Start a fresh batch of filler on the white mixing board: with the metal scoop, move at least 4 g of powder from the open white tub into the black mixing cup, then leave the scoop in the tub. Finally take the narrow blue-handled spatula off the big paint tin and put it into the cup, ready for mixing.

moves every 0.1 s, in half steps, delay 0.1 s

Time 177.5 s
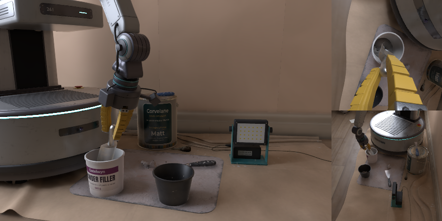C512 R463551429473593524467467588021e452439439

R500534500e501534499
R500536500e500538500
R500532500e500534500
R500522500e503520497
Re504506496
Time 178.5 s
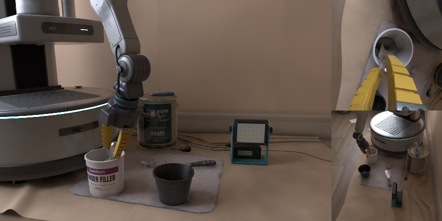C512 R463562429472593524467467588021e453450438

hold
hold
hold
R503504497500500500521
R504506496
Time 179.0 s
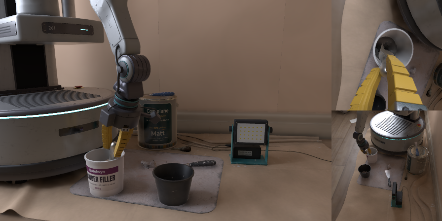C512 R463562429473593524467467588021e453450438

R503504497
hold
hold
hold
hold
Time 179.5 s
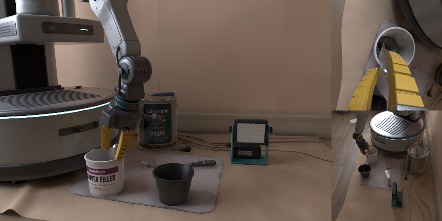C512 R464563428472593524467467588042e452452439

hold
hold
hold
hold
hold
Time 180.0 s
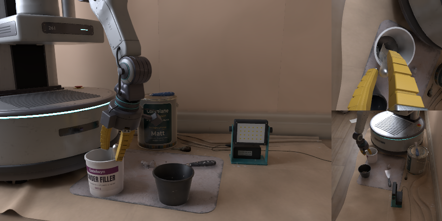C512 R464563428472593524467467588042e452452439

hold
R501492499500500500514
R504482496
R509466492
R514454492501496499500
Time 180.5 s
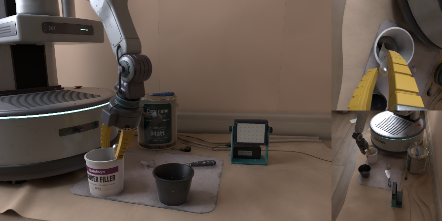C512 R464561428472593524467467588042e453450438

R517450506502488496500
R519452523502480496500
R518456543502470493500
R518460557505460490500
R518464566505454490500
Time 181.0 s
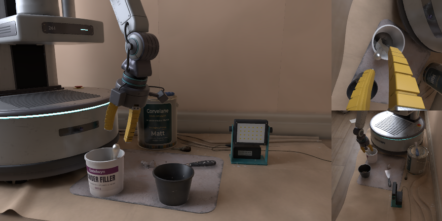C512 R469549432473594521452468582057e458435441

R518466569505452490500
R518464569505452490500
R516464567505452490500
R515466566505450490500
R516466567505450490500
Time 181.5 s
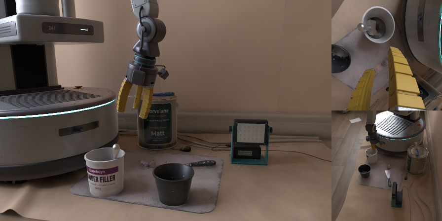C512 R475539452475596512418472550057e468419455

R518466566505450490500
R518468566505450490500
R516472564506450492500
R518478566504450493500
R518486566504450493500
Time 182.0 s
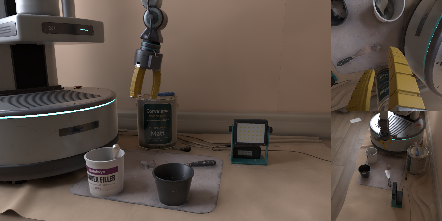C512 R480530472480598505402479504057e472407473

R518494566504450493500
R518498566504450493500
R519500567504450493500
R519500567504450493500
R519500567504450493500
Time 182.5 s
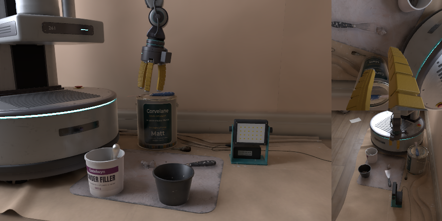C512 R485528491485599500411486456057e474405492

R519500567503450492500
R518500569503452492500
R519498570504452493500
R520498569504454493500
R520500569504454493500
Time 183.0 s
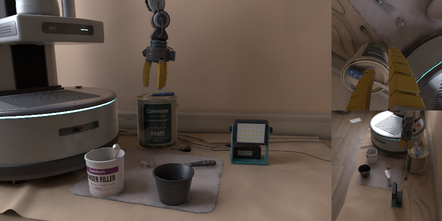C512 R491528511492600498441494419057e472405508

R518500569504454493500
R516498564503458494500
R517498556503466494500
R513500540503476494500
R506500524502484496500
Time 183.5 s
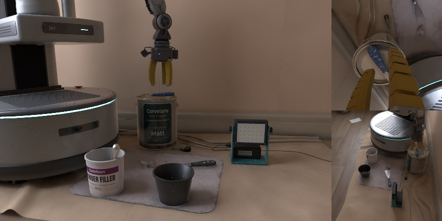C512 R496528530498600499478499402057e469407520

R502500511501492499500
hold
hold
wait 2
R500502500
R500508500
